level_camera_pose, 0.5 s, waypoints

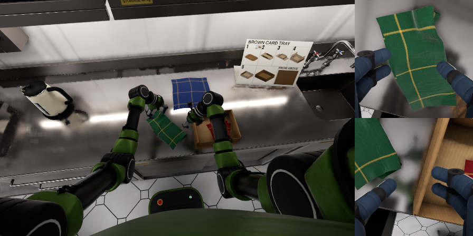R 84 815 407, -5 99 9, 90 0 45, 44, tips 0 -31 145, 12 30 146, -12 30 146. L -119 831 486, -2 100 -1, 92 3 38, 58, tips 0 38 145, 12 -37 146, -12 -37 146. Base. Camera 927, 0 88 48, 100 0 0
R521704352495599509590500545044t500500500i500500500m500500500 L470708372498600499592503538058t500500500i500500500m500500500 B500500500

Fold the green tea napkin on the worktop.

R528704352497599511595500530043 L477710365499600500597501474059t500501500i500499500
